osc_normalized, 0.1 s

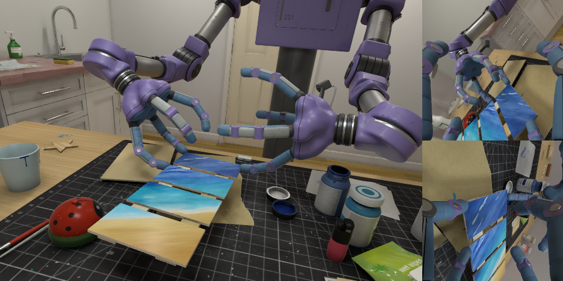R 640 -266 893, 11 78 -61, 73 36 58, 111, tips 0 -68 178, 63 0 178, 0 63 178, -69 -3 179. L 614 -131 957, -27 -95 -13, -96 28 -7, 191, tips 0 106 179, 105 0 179, 0 -105 179, -112 0 177. Camera 1162 -98 1124, -91 -19 -37, -23 97 7

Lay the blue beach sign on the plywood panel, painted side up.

[0.000, 0.000, 0.000, 0.000, 0.000, 0.000, -0.17, 0.000, 0.000, 0.000, 0.009, 0.000, -0.001, 0.000, 0.009, -0.001, -0.010, -0.004, 0.000, 0.000, 0.000, 0.000, 0.000, 0.000, 0.000, -0.96, 0.000, 0.000, 0.000, 0.000, 0.000, 0.000, 0.000, 0.000, 0.000, 0.007, 0.000, -0.001]
